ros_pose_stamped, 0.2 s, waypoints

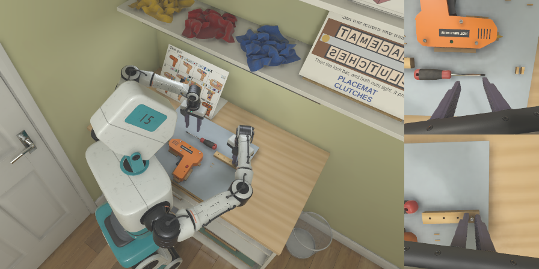R 566 -42 58, 0 1 -100, 18 -98 -1, 16. L 499 255 88, 0 0 -100, -51 86 0, 55. Base. Camera -85 -565 1342, 38 48 -79, 82 -58 4
right_pose: {position: {x: 0.5663, y: -0.0419, z: 0.0579}, orientation: {x: -0.996, y: -0.091, z: 0.001, w: 0.003}}
right_gripper: {position: 0.0158}
left_pose: {position: {x: 0.4994, y: 0.2555, z: 0.0878}, orientation: {x: -0.262, y: 0.965, z: 0.000, w: 0.001}}
left_gripper: {position: 0.0550}
base: {forward: 0.0000, left: 0.0000, turn_left: 0.000}

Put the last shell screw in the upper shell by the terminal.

right_pose: {position: {x: 0.5662, y: -0.0418, z: 0.0579}, orientation: {x: -0.996, y: -0.091, z: 0.001, w: 0.003}}
right_gripper: {position: 0.0050}
left_pose: {position: {x: 0.4994, y: 0.2556, z: 0.0877}, orientation: {x: -0.262, y: 0.965, z: 0.000, w: 0.000}}
